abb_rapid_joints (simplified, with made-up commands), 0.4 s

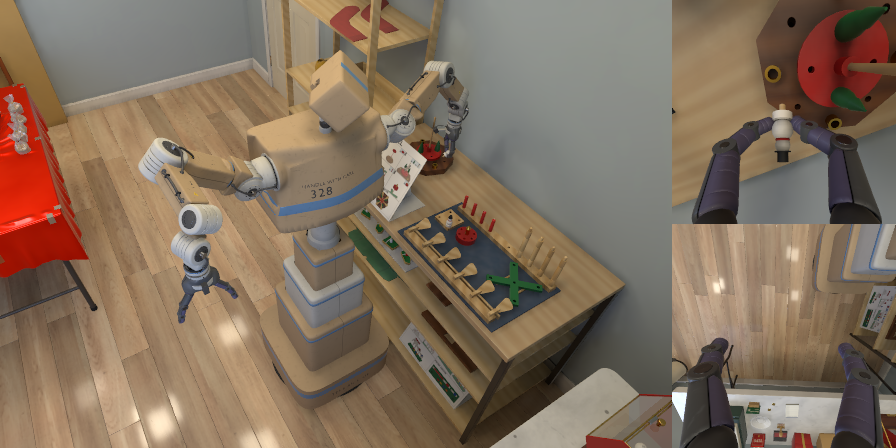R joints -6 133 0 103 -70 39 23, 287 -520 346, 0 0 -100, 0 100 0, 126, tips 0 -74 146, 0 74 147. L joints 53 121 -131 76 -18 32 35, -121 715 102, 0 1 -100, -90 43 1, 16, tips 0 15 145, 0 -18 146. Torso joints 564. Base. Camera 1075 -633 1417, -59 38 -72, 52 85 2
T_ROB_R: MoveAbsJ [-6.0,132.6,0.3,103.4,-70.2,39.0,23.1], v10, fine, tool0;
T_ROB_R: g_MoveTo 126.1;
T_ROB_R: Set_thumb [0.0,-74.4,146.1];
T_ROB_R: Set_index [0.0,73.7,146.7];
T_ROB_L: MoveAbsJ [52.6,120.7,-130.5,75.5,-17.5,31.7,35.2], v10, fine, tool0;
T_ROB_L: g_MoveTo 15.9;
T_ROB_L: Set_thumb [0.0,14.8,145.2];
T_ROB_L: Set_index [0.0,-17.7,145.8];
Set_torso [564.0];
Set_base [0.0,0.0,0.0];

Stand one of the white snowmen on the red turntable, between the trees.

T_ROB_L: MoveAbsJ [59.8,134.5,-128.2,92.9,-21.3,7.2,58.2], v200, fine, tool0;
T_ROB_L: g_MoveTo 1.1;
T_ROB_L: Set_thumb [0.0,0.6,139.2];
T_ROB_L: Set_index [0.0,4.2,136.4];
